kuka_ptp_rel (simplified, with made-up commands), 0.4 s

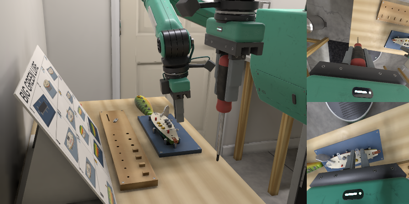R joints 113 17 -113 111 -66 69 91, 457 -12 61, -13 0 -99, 13 99 -2, 15. L joints 124 58 -101 115 114 -98 57, 486 276 230, -1 0 -100, 0 -100 0, 29. Torso joints 570. Base. Camera 747 725 387, -26 -90 -34, -96 27 3

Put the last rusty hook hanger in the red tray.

R: PTP_REL {A1 5.19, A2 -6.20, A3 -3.98, A4 -3.53, A5 3.71, A6 -5.10, A7 34.89}
L: PTP_REL {A1 0.04, A2 -0.07, A3 0.03, A4 -0.04, A5 0.05, A6 -0.04, A7 0.03}
L: GRIP(18.7)
